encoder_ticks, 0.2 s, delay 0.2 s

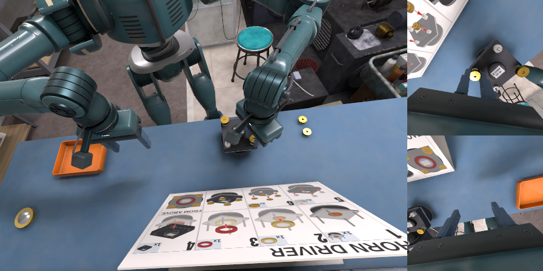R joints 104 47 -92 108 -78 96 -99, 428 -191 164, -1 0 -100, -34 -94 1, 72. L joints 84 25 -78 82 83 -98 -28, 523 105 91, 0 0 -100, -99 -11 0, 22. Torso joints 373. Base. Camera 705 -56 587, -45 8 -89, 41 90 -13
3228,2582,1006,3275,1162,3137,923,72,2999,2329,1159,2977,2987,933,1731,22,373,0,0,2048

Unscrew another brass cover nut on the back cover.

3230,2582,1008,3274,1164,3139,924,72,2987,2327,1181,2979,2972,916,2325,14,371,0,0,2048
